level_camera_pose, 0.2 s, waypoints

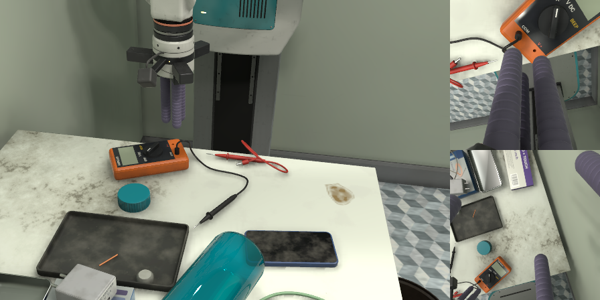R -358 170 656, -16 81 -56, -91 -35 -24, 116. L -68 480 792, 0 100 -2, -98 1 18, 14. Camera 579, 3 57 82, 100 -5 0
R410543414484581444409465476116 L483620448500600498402501518014

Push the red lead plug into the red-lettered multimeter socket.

L483617448501600499402501518030
